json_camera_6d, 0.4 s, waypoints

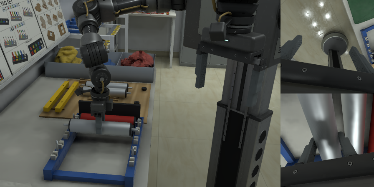R -149 127 1195, -3 92 39, 8 -39 92, 49. L 170 -6 639, -3 92 39, -68 -31 66, 110. Base. Camera 691, 3 -92 -39
{"right": {"position": [-0.149, 0.127, 1.195], "rotation": [-0.996, -0.061, 0.064, 0.082, -0.390, 0.917], "gripper": 0.049}, "left": {"position": [0.170, -0.006, 0.639], "rotation": [-0.730, 0.246, -0.637, -0.682, -0.307, 0.664], "gripper": 0.110}, "base": [0.000, 0.000, 0.000]}

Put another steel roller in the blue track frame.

{"right": {"position": [-0.149, 0.154, 1.207], "rotation": [-0.996, -0.063, 0.064, 0.083, -0.388, 0.918], "gripper": 0.040}, "left": {"position": [0.170, -0.007, 0.639], "rotation": [-0.730, 0.246, -0.637, -0.682, -0.307, 0.664], "gripper": 0.110}, "base": [0.000, 0.000, 0.000]}
